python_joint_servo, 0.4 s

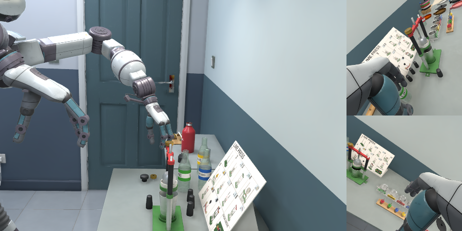R joints -1 65 59 129 79 -97 17, 432 -542 445, 0 0 -100, 100 0 0, 119, tips 21 -14 152, 30 130 154, 6 130 155. L joints 125 47 -124 109 78 -30 23, 694 117 212, 0 0 -100, -69 72 -1, 47, tips 21 -24 153, 30 -92 155, 6 -92 155. Torso joints 510. Base. Camera 658 -1318 702, 7 97 -25, 100 -6 4
right.servo_j([-0.024, 1.130, 1.024, 2.253, 1.378, -1.701, 0.294])
right.gripper.move(0.119)
right.move_thumb(0.021, -0.014, 0.152)
right.move_index(0.030, 0.130, 0.154)
right.move_middle(0.006, 0.130, 0.155)
left.servo_j([2.174, 0.819, -2.166, 1.909, 1.360, -0.517, 0.406])
left.gripper.move(0.047)
left.move_thumb(0.021, -0.024, 0.153)
left.move_index(0.030, -0.092, 0.155)
left.move_middle(0.006, -0.092, 0.155)
torso.move(0.510)
base.move(0.000, 0.000, 0.000)

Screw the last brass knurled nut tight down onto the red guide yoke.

right.servo_j([-0.025, 1.130, 1.024, 2.252, 1.377, -1.701, 0.293])
left.servo_j([2.042, 0.917, -2.172, 1.875, 1.293, -0.446, 0.314])
left.move_middle(0.006, -0.091, 0.155)
